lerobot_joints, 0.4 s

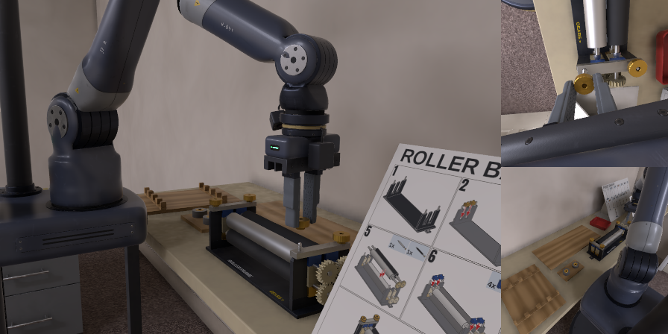R joints 63 43 75 0 63 -164, 287 -453 152, -1 1 -100, 98 18 -1, 26. Torso joints 496. Base. Camera -94 -979 337, 48 86 -17, 87 -49 0
{"j1.pos": 63.3, "j2.pos": 42.8, "j3.pos": 75.2, "j4.pos": -0.2, "j5.pos": 62.6, "j6.pos": -163.9, "grip.pos": 24, "t1.pos": 496.5, "forward.pos": 0.0, "left.pos": 0.0, "turn_left.pos": 0.0}

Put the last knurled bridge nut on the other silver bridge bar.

{"j1.pos": 63.4, "j2.pos": 43.3, "j3.pos": 76.1, "j4.pos": 0.3, "j5.pos": 60.9, "j6.pos": -164.2, "grip.pos": 14, "t1.pos": 496.5, "forward.pos": 0.0, "left.pos": 0.1, "turn_left.pos": 0.0}
